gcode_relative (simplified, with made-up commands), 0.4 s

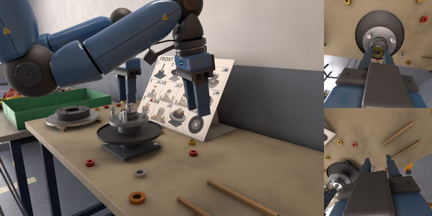R 465 -396 188, 14 -6 -99, -42 -91 -1, 47. L 450 -116 167, 0 1 -100, 0 -100 -1, 36. Base. Camera 41 -772 341, 62 74 -26, 76 -65 -2

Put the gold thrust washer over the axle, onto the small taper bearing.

T1 G91 G1 X0.0 Y0.0 Z0.0 A0.0 B0.0 C0.0 S47.1
T2 G91 G1 X1.7 Y-5.3 Z-1.0 A0.0 B0.0 C0.0 S0.5
